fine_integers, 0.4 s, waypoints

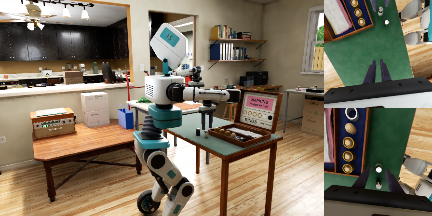R 348 -74 85, 0 0 -100, -98 -20 0, 56. L 398 183 238, 0 0 -100, -100 0 0, 16. Base. Camera -496 -1417 578, 34 92 -21, 94 -35 -2
34809,-7432,8477,-24292,19890,-74,5632,39828,18278,23798,-22174,22220,-10,1580,0,0,0

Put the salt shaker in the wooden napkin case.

34432,-7536,5927,-24331,19919,-33,5632,39846,18312,23783,-22185,22200,-15,1580,0,2,0
